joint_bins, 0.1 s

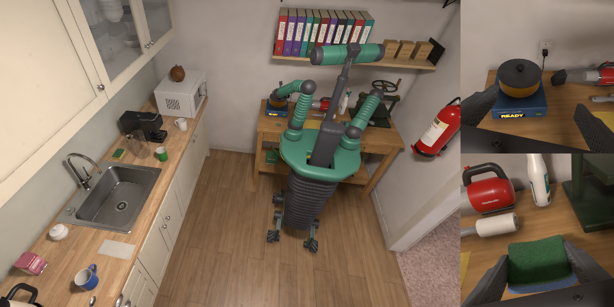R joints 26 50 3 131 150 59 -3, 555 -284 948, 86 10 -50, 12 -99 0, 77. L joints 40 -14 -5 143 85 41 58, 441 327 1220, 85 -10 -51, -17 -98 -8, 110. Torso joints 716. Base. Camera -1363 320 2251, 69 17 -70, 24 -97 0

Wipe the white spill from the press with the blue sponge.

136 129 125 119 115 122 137 176 128 128 128 128 128 128 128 255 128 128 128 128
